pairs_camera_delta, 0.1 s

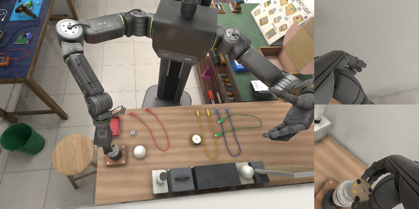R -197 165 732, -6 48 88, 4 88 -47, 37, tips 13 13 105, 20 63 106, 5 63 106, -8 35 48, -18 35 44. L 261 18 389, -99 -14 -11, 12 -98 16, 81, tips 13 10 103, 18 -89 104, 3 -89 105, -11 -90 102, -24 -88 86. Base. Camera 898, 6 -48 -88

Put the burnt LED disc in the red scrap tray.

R: position x=-13 y=-54 z=+25 rotation rx=-0.2 ry=+2.1 rz=+4.0 grip=-15 thumb thumb_x=+0 thumb_y=+7 thumb_z=-1 index index_x=-1 index_y=-3 index_z=+0 middle middle_x=+0 middle_y=-5 middle_z=-1 ring ring_x=+0 ring_y=+0 ring_z=+0 little little_x=+0 little_y=+0 little_z=+0 | L: position x=+0 y=-1 z=+0 rotation rx=-0.1 ry=+0.0 rz=+0.0 | base forward=+0 left=+0 turn_left=+0.0
